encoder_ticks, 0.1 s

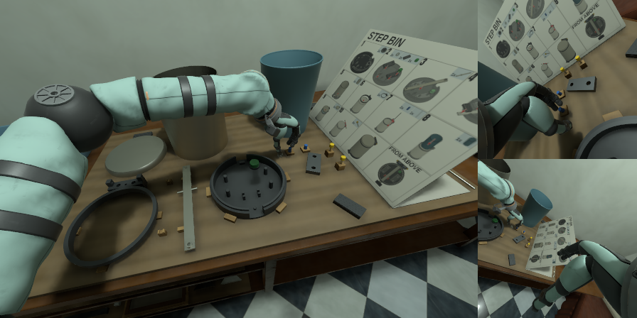R joints 159 87 -79 113 -115 126 -163, 419 -208 1165, 0 0 -100, 100 0 0, 81, tips 13 -10 103, 18 89 104, 3 90 105. L joints 119 47 -94 78 115 -51 24, 673 28 869, 0 0 -100, -71 71 0, 30, tips 13 -18 105, 18 -61 105, 3 -60 105. Torso joints 102. Base. Camera 259 24 1201, 70 24 -68, 25 -96 -9
3855,3040,1147,3339,736,3482,198,81,13,-10,103,18,89,104,3,90,105,3400,2588,979,2932,3359,1473,2319,30,13,-18,105,18,-61,105,3,-60,105,102,0,0,2048

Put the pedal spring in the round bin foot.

3853,3040,1147,3340,737,3480,200,81,13,-10,103,18,89,104,3,90,105,3446,2581,910,2954,3298,1500,2478,30,13,-18,105,18,-61,105,3,-60,105,103,0,0,2048
